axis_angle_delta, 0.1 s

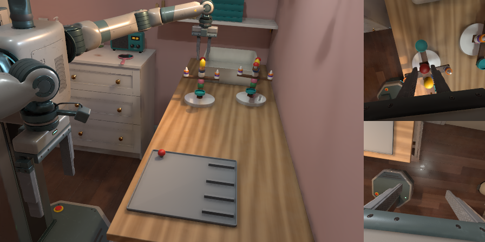R 343 -408 227, 0 0 -100, 0 -100 0, 128. L 569 709 235, 1 0 -100, 100 -1 1, 39. Base. Camera 686 -894 698, -11 88 -47, 99 16 5

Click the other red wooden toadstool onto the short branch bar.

right position: 0.0 0.0 0.0; rotation: 0.89 -0.44 -0.06 0.1
left position: -0.4 -3.6 3.1; rotation: -0.02 0.04 -1.00 1.5
base: 0.0 0.0 0.0
